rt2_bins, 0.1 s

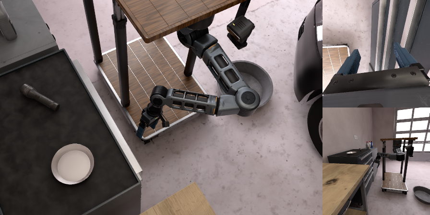R 532 -366 567, 15 -35 -92, 25 -89 38, 85. Camera 1046 -694 1984, -36 28 -89, 51 86 6

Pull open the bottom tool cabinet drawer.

0 130 122 109 119 127 125 33
